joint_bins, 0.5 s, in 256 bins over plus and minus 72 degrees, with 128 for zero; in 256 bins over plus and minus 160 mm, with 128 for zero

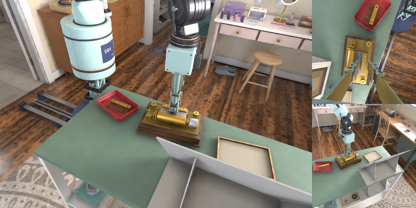R joints 30 44 99 0 37 -39, 723 -402 93, 0 0 -100, -15 99 0, 32. Torso joints 165. Base. Camera 872 -965 576, -29 71 -65, 91 41 4

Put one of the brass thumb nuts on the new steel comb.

125 127 121 128 135 112 47 128 128 128 128
